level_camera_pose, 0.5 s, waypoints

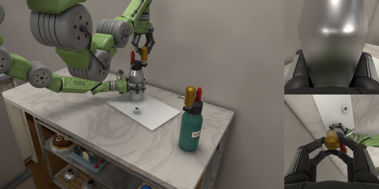R 11 356 1083, 0 100 0, -88 1 -47, 28, tips 18 -21 147, 18 23 147, -18 6 141, -18 -6 141. L 22 546 1091, 98 0 18, 18 0 -98, 30, tips 19 27 144, 18 -19 143, -18 -20 143, -18 19 143. Base. Camera 1556, 1 49 87, 100 -2 0
R503589521500600500412501453028t500500500i500500500m500500500r500500500 L505637523598500518518500402030t500500500i500500500m500500500r500500500 B500500500

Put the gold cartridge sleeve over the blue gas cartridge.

R507590520500600500416500554013t500517494i500475491m500495498r500504498 L505636523598500518518500402015t500471487i499528490m499529489r499473491
